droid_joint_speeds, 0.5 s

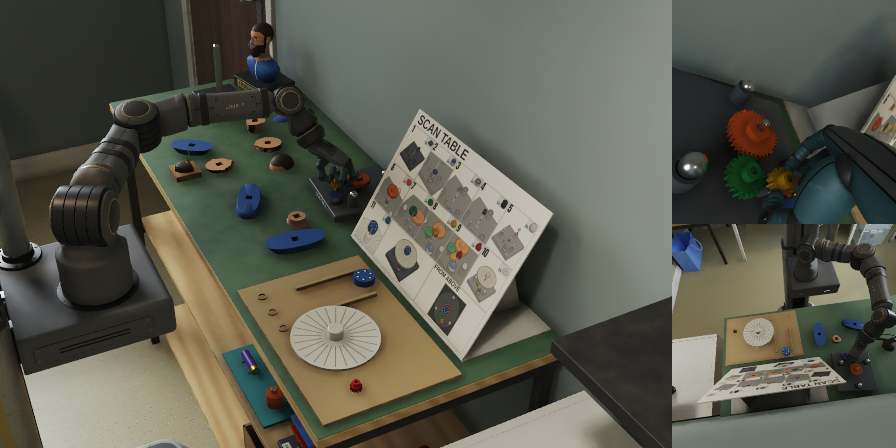R joints -60 80 -86 72 52 61 48, 605 100 48, 1 -1 -100, 62 -79 2, 9, tips 14 24 90, 15 54 92, 5 37 53. Torso joints 516. Base. Camera -102 -1350 1037, 36 75 -56, 90 -44 0

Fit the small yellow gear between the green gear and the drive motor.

[-0.07, -0.14, 0.11, 0.25, 0.18, -0.33, -0.61, 1.00, 0.000, 0.000, 0.000, 0.000, 0.000, 0.000, 0.000, 0.000, 0.000, -0.001, 0.000, 0.000, 0.000]
